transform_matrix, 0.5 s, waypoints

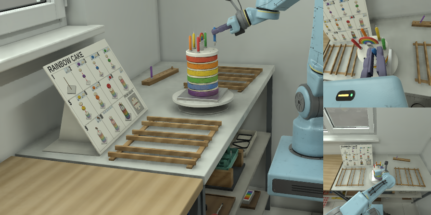R 417 -94 276, 91 16 -37, 18 -98 1, 8. Base. Camera -19 1576 570, 35 -88 -31, -94 -35 -5
matrix: 0.362 0.179 0.915 0.417 0.080 -0.984 0.161 -0.094 0.929 0.015 -0.370 0.276; gripper: 0.008
base: 0.000 0.000 0.000

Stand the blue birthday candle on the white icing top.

matrix: 0.369 0.214 0.904 0.419 0.080 -0.977 0.198 -0.084 0.926 -0.001 -0.378 0.271; gripper: 0.006
base: 0.000 0.001 0.000
